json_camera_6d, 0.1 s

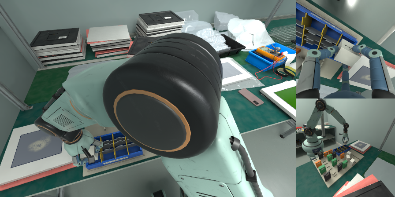R -242 222 549, 1 66 75, -96 21 -18, 42, tips 0 -28 146, 25 14 146, -27 15 146. Base. Camera 1437, 0 -66 -75
{"arm": {"position": [-0.242, 0.222, 0.549], "rotation": [0.272, 0.721, -0.637, -0.962, 0.208, -0.176], "gripper": 0.042, "thumb": [0.000, -0.028, 0.146], "index": [0.025, 0.014, 0.146], "middle": [-0.027, 0.015, 0.146]}, "base": [0.000, 0.000, 0.000]}

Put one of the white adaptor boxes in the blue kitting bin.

{"arm": {"position": [-0.242, 0.225, 0.552], "rotation": [0.272, 0.716, -0.643, -0.962, 0.207, -0.178], "gripper": 0.027, "thumb": [0.000, -0.023, 0.144], "index": [0.016, 0.011, 0.143], "middle": [-0.018, 0.011, 0.143]}, "base": [0.000, 0.000, 0.000]}
